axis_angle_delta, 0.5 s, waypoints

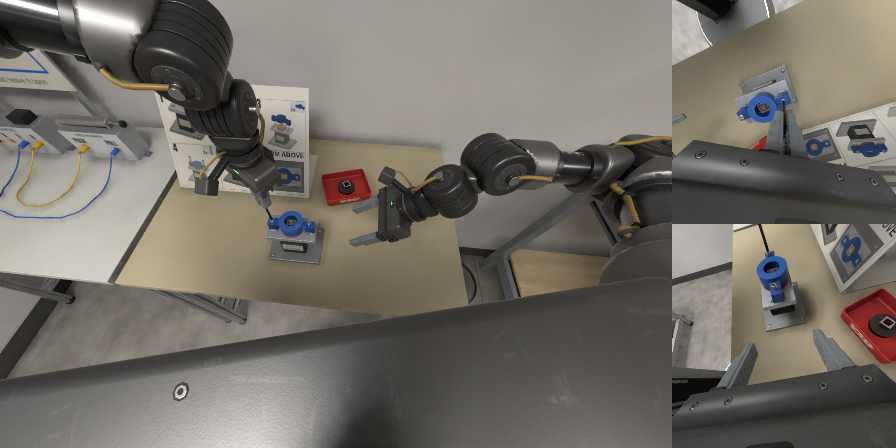R 389 -99 993, 18 71 -68, 97 -25 0, 78. L 438 97 1060, 0 0 -100, 75 66 0, 5. Base. Head -8 59. Camera 117 -10 1467, 51 -7 -86, -15 -99 0

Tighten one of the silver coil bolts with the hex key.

right position: 0.0 0.0 0.0; rotation: 0.34 0.91 -0.24 0.2
left position: 0.0 0.0 -0.7; rotation: 0.03 -0.01 -1.00 0.9; gripper: 0.0
base: 0.0 0.0 0.0
